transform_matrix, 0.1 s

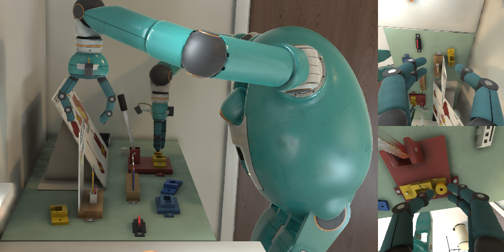R 336 -291 66, -1 0 -100, -14 -99 0, 25, tips 0 -22 145, 12 20 147, -12 20 147. L 544 252 278, 1 -1 -100, 100 1 1, 56, tips 0 37 145, 12 -36 146, -12 -36 146. Base. Camera 482 1584 566, -13 -97 -22, -99 12 5
right matrix: 0.990 -0.144 -0.007 0.336 -0.144 -0.990 0.001 -0.291 -0.007 0.000 -1.000 0.066; gripper: 0.025; thumb: 0.000 -0.022 0.145; index: 0.012 0.020 0.147; middle: -0.012 0.020 0.147
left matrix: -0.008 1.000 0.009 0.544 1.000 0.008 -0.007 0.252 -0.008 0.009 -1.000 0.278; gripper: 0.056; thumb: 0.000 0.037 0.145; index: 0.012 -0.036 0.146; middle: -0.012 -0.036 0.146
base: 0.000 0.000 0.000

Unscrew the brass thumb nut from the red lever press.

right matrix: 0.990 -0.142 -0.007 0.336 -0.142 -0.990 0.001 -0.291 -0.007 0.000 -1.000 0.061; index: 0.012 0.021 0.147; middle: -0.012 0.021 0.147
left gripper: 0.057; thumb: 0.000 0.037 0.146
